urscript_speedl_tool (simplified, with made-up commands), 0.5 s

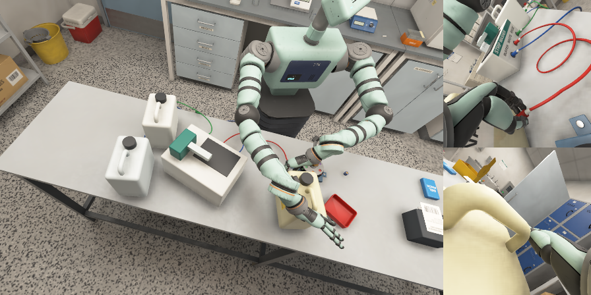R 368 712 149, 27 93 -25, 72 -37 -58, 25, tips 46 87 63, 22 121 81, 4 129 86. L 363 796 392, 3 99 -14, 99 0 16, 9, tips 11 -26 105, 20 -46 106, 6 -50 105. Base. Camera 853, 9 85 52, 99 -11 0

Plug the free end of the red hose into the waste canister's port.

right: speedl(in_tool([0.000, 0.000, 0.000, 0.00, 0.00, 0.00]), a=5)
right: rq_move(176)
right: set_thumb([0.000, 0.000, 0.000])
right: set_index([0.000, 0.000, 0.000])
right: set_middle([0.000, 0.000, 0.000])
left: speedl(in_tool([0.001, -0.004, -0.001, -0.01, 0.01, -0.05]), a=5)
left: rq_move(255)
left: set_thumb([0.000, 0.000, 0.000])
left: set_index([0.000, 0.000, 0.000])
left: set_middle([0.000, 0.000, 0.000])
set_base([0.000, 0.000, 0.000])
